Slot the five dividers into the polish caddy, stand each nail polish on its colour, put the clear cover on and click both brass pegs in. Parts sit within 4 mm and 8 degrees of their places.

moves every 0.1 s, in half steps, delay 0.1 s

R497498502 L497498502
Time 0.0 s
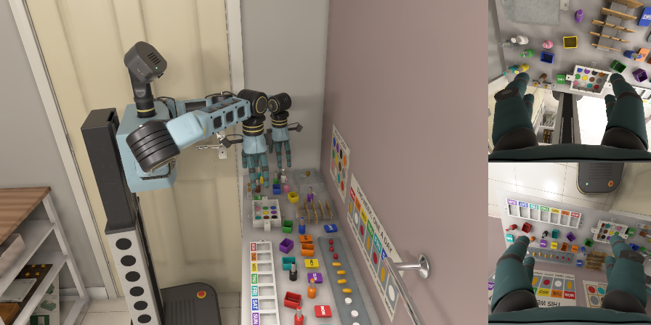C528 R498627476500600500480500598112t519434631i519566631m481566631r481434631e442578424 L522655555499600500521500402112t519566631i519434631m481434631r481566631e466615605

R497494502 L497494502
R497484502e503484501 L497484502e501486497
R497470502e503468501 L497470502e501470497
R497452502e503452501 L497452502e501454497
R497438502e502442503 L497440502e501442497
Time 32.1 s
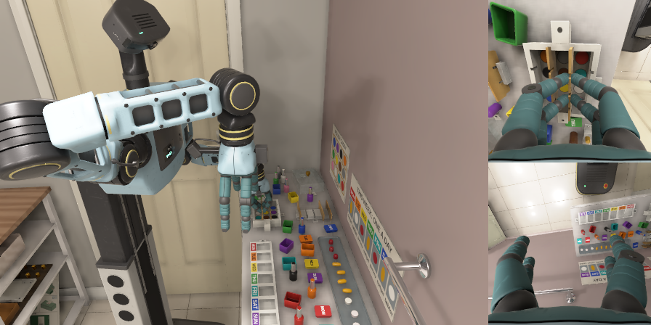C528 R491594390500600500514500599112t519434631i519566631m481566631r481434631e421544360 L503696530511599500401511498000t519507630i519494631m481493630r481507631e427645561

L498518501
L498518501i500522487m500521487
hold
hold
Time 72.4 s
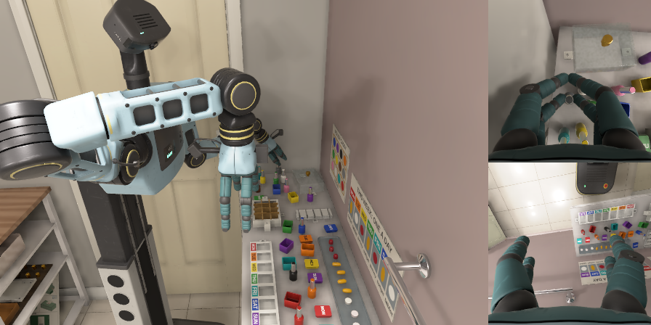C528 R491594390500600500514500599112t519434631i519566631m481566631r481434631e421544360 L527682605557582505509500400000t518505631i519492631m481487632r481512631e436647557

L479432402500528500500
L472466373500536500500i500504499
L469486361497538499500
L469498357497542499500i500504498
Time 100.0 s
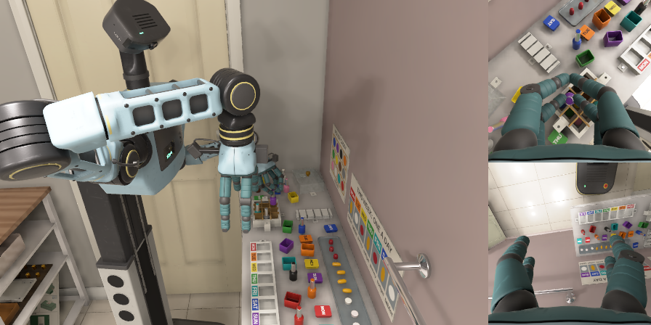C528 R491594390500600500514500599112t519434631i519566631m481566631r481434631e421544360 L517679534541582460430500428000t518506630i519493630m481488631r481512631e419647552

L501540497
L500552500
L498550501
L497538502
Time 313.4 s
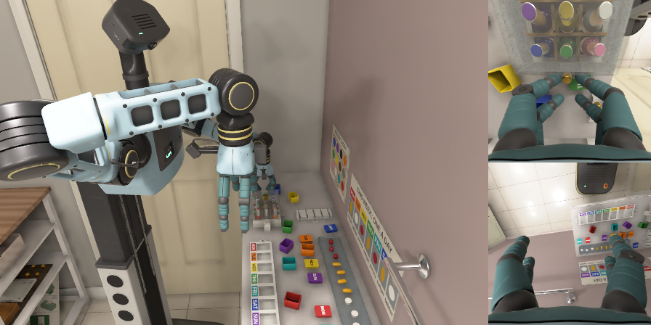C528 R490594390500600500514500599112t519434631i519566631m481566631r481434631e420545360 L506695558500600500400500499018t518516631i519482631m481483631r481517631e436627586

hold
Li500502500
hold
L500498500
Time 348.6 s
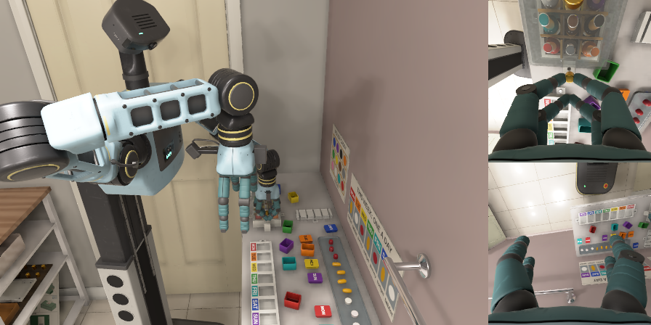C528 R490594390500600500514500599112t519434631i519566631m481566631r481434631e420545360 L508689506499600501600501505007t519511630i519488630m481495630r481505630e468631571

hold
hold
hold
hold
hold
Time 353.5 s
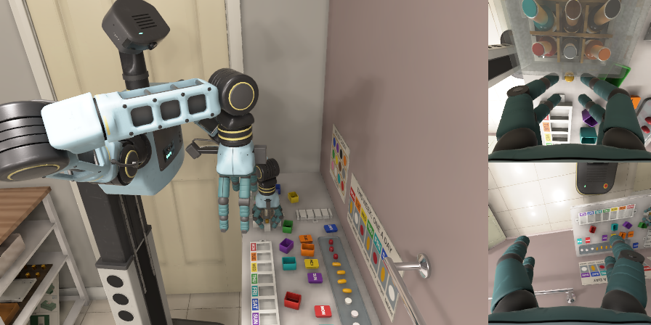C528 R490594390500600500514500599112t519434631i519566631m481566631r481434631e420545360 L508696505500600500600500504030t519523631i519477631m481477631r481522631e467632570

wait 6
Lt500510500i500490500m500490500r500510500
hold
Lr500509500
hold
hold
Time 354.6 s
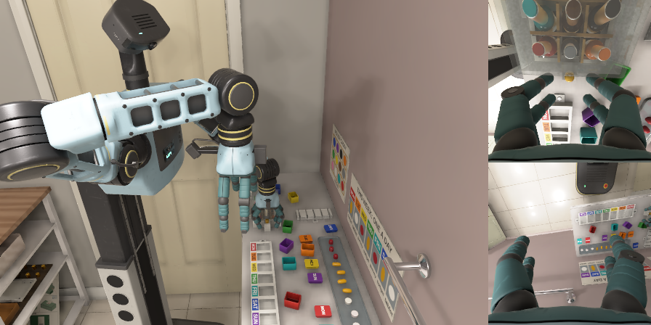C528 R490594390500600500514500599112t519434631i519566631m481566631r481434631e420545360 L508696505500600500600500504047t519532631i519468631m481469631r481531631e467632570

hold
L497492502
L497478502
L498452501
L499422503
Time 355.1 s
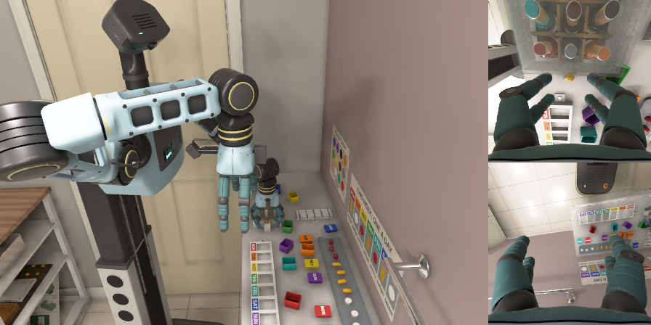C528 R490594390500600500514500599112t519434631i519566631m481566631r481434631e420545360 L508695505500600500600500504049t519533631i519467631m481468631r481533631e467632570

L501396502
L504378502e524480504
L510374505e531476500
L519376507e545458505
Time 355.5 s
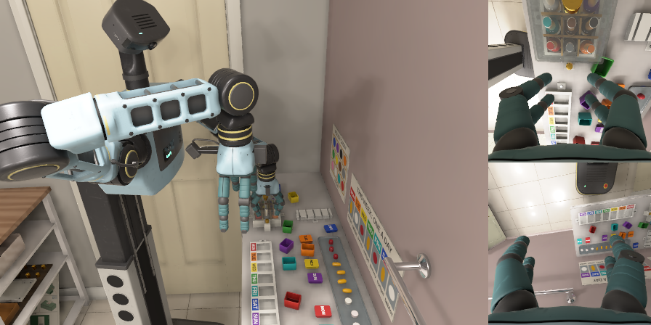C528 R490594390500600500514500599112t519434631i519566631m481566631r481434631e420545360 L508679505500600500600500505049t519533631i519467631m481468631r481533631e469629572

L522394509e553444509
L520420509e548442512
L514450508e532456510
L506474506
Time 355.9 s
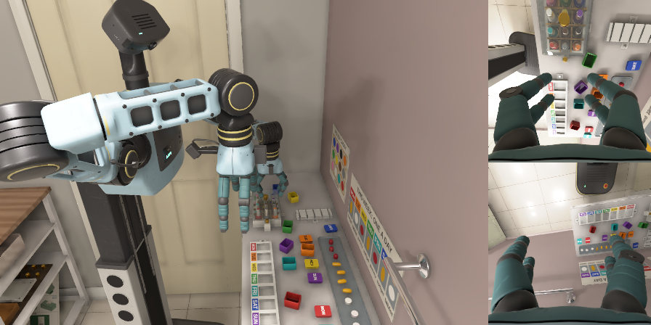C528 R490594390500600500514500599112t519434631i519566631m481566631r481434631e420545360 L512661506500600500600500504049t519533631i519467631m481468631r481533631e477621573

hold
hold
hold
hold
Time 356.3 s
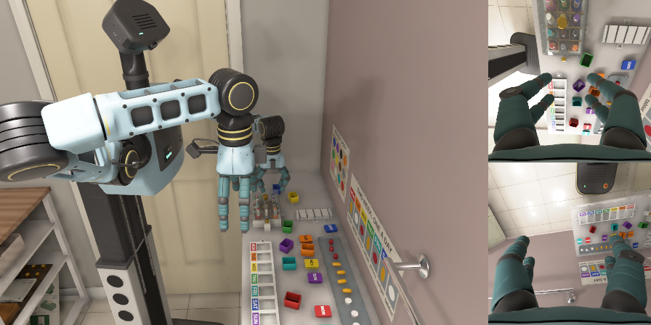C528 R490594390500600500514500599112t519434631i519566631m481566631r481434631e420545360 L513658507500600500600500505049t519533631i519467631m481468631r481533631e479618574

hold
hold
hold
hold
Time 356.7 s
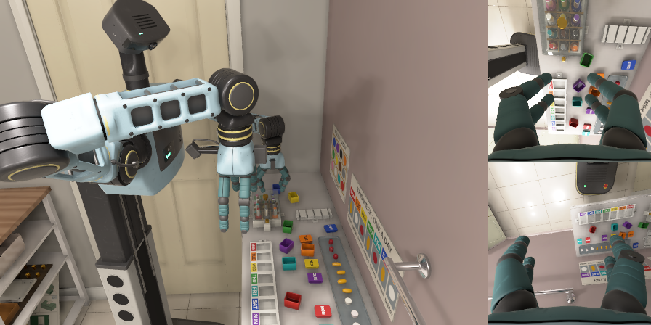C528 R490594390500600500514500599112t519434631i519566631m481566631r481434631e420545360 L513658507500600500600500505049t519533631i519467631m481468631r481533631e479618574

hold
hold
hold
hold
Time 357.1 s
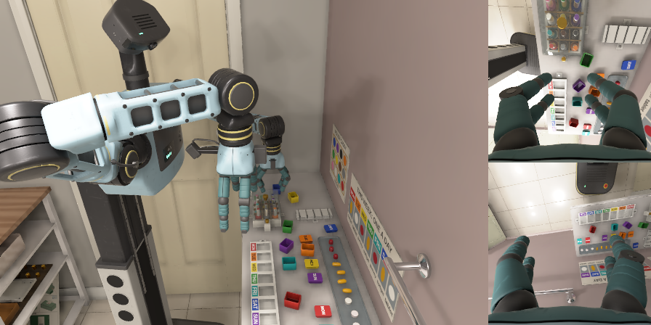C528 R490594390500600500514500599112t519434631i519566631m481566631r481434631e420545360 L513658507500600500600500505049t519533631i519467631m481468631r481533631e479618574

done
